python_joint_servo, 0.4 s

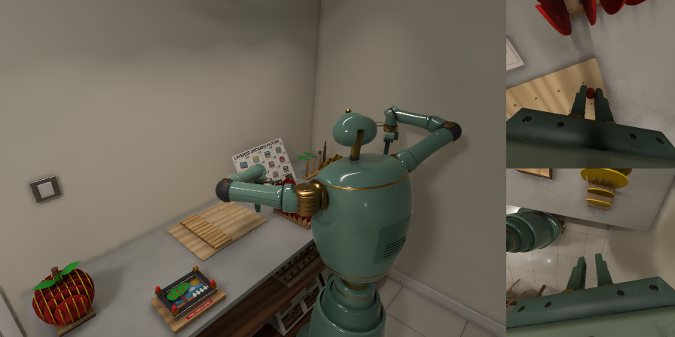R joints 44 119 -28 112 -99 109 -66, 315 -512 289, 0 0 -100, 61 -79 0, 18. L joints 100 48 -100 108 116 -96 -18, 476 218 87, 0 0 -100, -95 31 0, 16. Torso joints 276. Base. Camera -654 886 952, 78 -45 -44, -51 -86 -2
right.servo_j([0.775, 2.077, -0.482, 1.955, -1.735, 1.910, -1.151])
right.gripper.move(0.018)
left.servo_j([1.740, 0.831, -1.752, 1.893, 2.016, -1.668, -0.315])
left.gripper.move(0.016)
torso.move(0.276)
base.move(0.000, 0.000, 0.000)

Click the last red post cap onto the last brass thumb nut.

left.servo_j([1.847, 1.046, -1.738, 2.024, 2.147, -1.786, -0.357])
left.gripper.move(0.000)
